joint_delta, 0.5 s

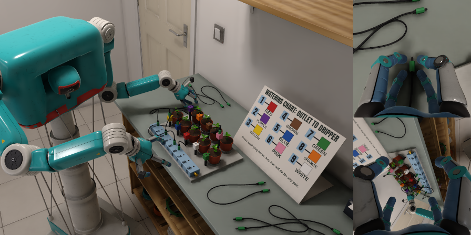R joints 56 22 -31 74 72 -78 -137, 565 -38 247, 13 63 -76, -99 6 -12, 100, tips 0 -57 124, 57 0 123, 0 57 123, -57 0 123. L joints -7 -4 43 111 1 -60 137, 313 588 38, 49 49 -72, 86 -12 50, 29, tips 0 20 123, 21 0 124, 0 -22 123, -22 0 123. Torso joints 566. Base. Camera 1094 -652 1003, -47 66 -59, 81 58 0

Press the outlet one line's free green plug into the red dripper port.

R500500500500500500500501t500500500i500500500m500500500r500500500 L498494500478502528496493t500499500i498500500m500502500r503500500 B500500500
